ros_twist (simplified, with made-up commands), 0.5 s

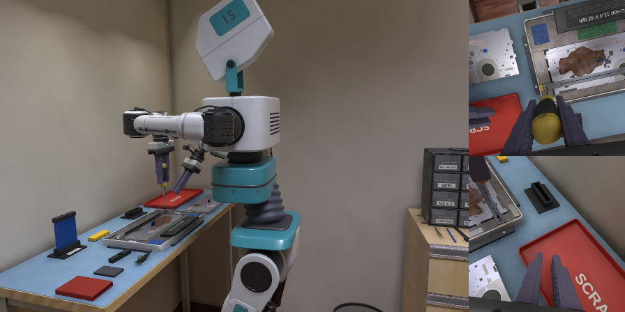R 460 -275 72, 40 47 -78, 76 -65 0, 16. L 435 -120 157, 0 0 -100, 9 100 0, 33. Base. Camera -278 1112 449, 30 -94 -14, -95 -30 -2

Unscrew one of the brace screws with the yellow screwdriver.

right_twist: {linear: {x: 0.000, y: 0.000, z: 0.000}, angular: {x: 0.00, y: 0.00, z: 0.00}}
right_gripper: {position: 0.016}
left_twist: {linear: {x: 0.001, y: -0.001, z: -0.010}, angular: {x: 0.00, y: 0.00, z: 1.43}}
left_gripper: {position: 0.023}
cmd_vel: {linear: {x: 0.000, y: 0.000}, angular: {z: 0.000}}
